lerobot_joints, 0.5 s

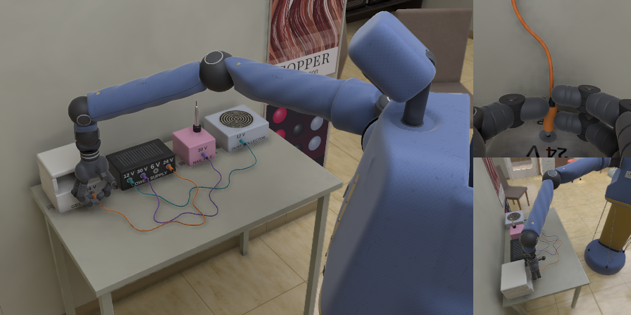R joints 88 22 -111 51 -71 12 65, 1000 -269 37, 1 1 -100, 55 83 1, 2, tips 0 -15 159, 15 8 161, -15 12 160. Torso joints 730. Base. Camera 80 1024 1257, 26 -78 -56, -95 -32 2
{"j1.pos": 88.0, "j2.pos": 21.7, "j3.pos": -111.0, "j4.pos": 51.1, "j5.pos": -70.8, "j6.pos": 12.0, "j7.pos": 65.2, "grip.pos": 2, "thumb_x.pos": 0.0, "thumb_y.pos": -14.7, "thumb_z.pos": 158.6, "index_x.pos": 15.2, "index_y.pos": 8.2, "index_z.pos": 160.8, "middle_x.pos": -15.2, "middle_y.pos": 12.2, "middle_z.pos": 160.3, "t1.pos": 729.6, "forward.pos": 0.0, "left.pos": 0.0, "turn_left.pos": 0.0}

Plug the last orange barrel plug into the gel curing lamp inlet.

{"j1.pos": 87.7, "j2.pos": 20.3, "j3.pos": -111.7, "j4.pos": 46.9, "j5.pos": -71.0, "j6.pos": 13.7, "j7.pos": 62.7, "grip.pos": 0, "thumb_x.pos": 0.0, "thumb_y.pos": 0.3, "thumb_z.pos": 150.2, "index_x.pos": 15.2, "index_y.pos": -4.8, "index_z.pos": 153.3, "middle_x.pos": -15.2, "middle_y.pos": -0.4, "middle_z.pos": 153.9, "t1.pos": 729.6, "forward.pos": 0.0, "left.pos": 0.0, "turn_left.pos": 0.0}
